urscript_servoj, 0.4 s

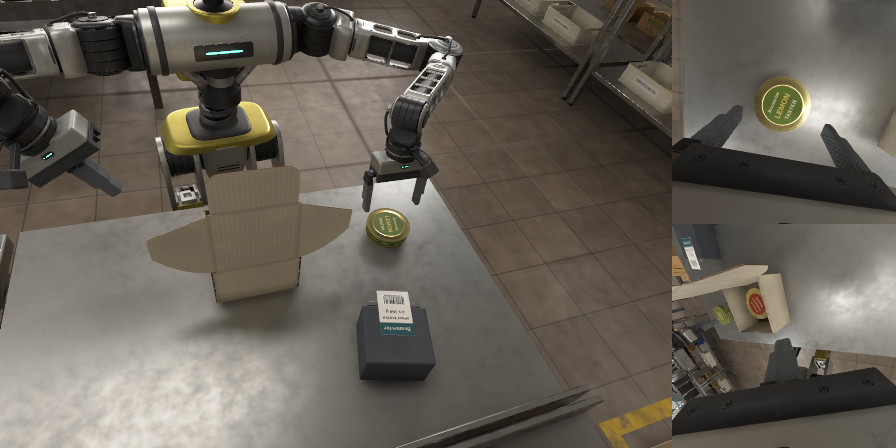R joints 105 78 -85 114 -57 84 -135, 369 -247 237, 5 52 -85, -8 -85 -52, 0. L joints 76 67 -76 117 -100 87 -136, 414 278 91, 15 -2 -99, -10 -99 1, 110. Torso joints 434. Base. Camera 940 -164 745, -57 34 -75, 39 91 12
servoj([1.8321, 1.3602, -1.4883, 1.9932, -0.9884, 1.4626, -2.3497]) # right
rq_move(255) # right
servoj([1.3326, 1.1660, -1.3275, 2.0466, -1.7428, 1.5227, -2.3751]) # left
rq_move(1) # left
set_torso([0.434])
set_base([0.000, 0.000, 0.0000])

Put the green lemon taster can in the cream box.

servoj([1.3250, 1.1683, -1.3328, 2.0447, -1.7546, 1.5151, -2.3751]) # left
set_base([0.000, 0.000, 0.0002])
